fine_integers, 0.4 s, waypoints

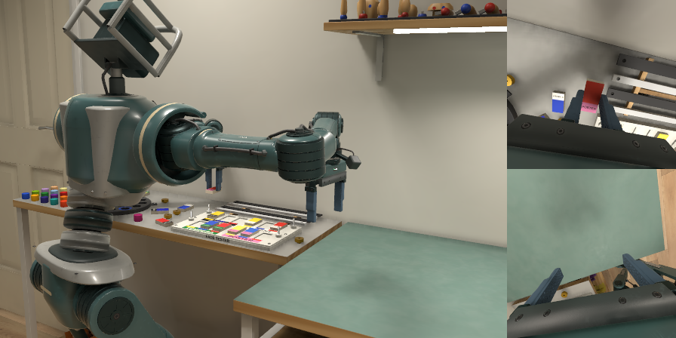R 361 -383 163, 1 -1 -100, -99 -14 0, 110. L 544 280 80, 0 0 -100, 29 -96 0, 29. Base. Camera -618 -1192 514, 66 72 -19, 74 -68 1
36114,-38286,16267,23738,-20572,116,11000,54364,27991,7956,-31063,-4597,-34,2908,0,0,0

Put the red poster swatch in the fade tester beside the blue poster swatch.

36136,-38247,16285,23740,-20573,115,11000,51067,17318,8992,-31061,-4651,-32,2027,-43,34,1
